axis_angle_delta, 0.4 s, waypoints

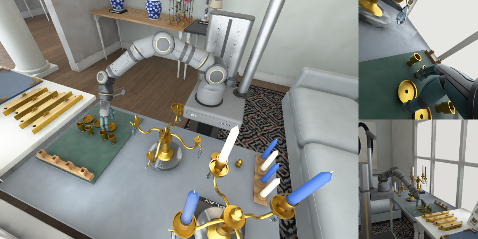R 350 -425 41, 0 0 -100, 97 25 0, 66, tips 13 0 104, 20 79 105, 5 78 105. Base. Camera 791 60 656, -69 -20 -70, -34 94 7

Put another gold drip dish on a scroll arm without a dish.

position: 0.0 0.1 -2.9; rotation: -0.60 0.80 0.01 0.5; gripper: 6.6; thumb: 0.0 0.0 0.0; index: 0.0 0.0 0.0; middle: 0.0 0.0 0.0
base: 0.0 0.0 0.0
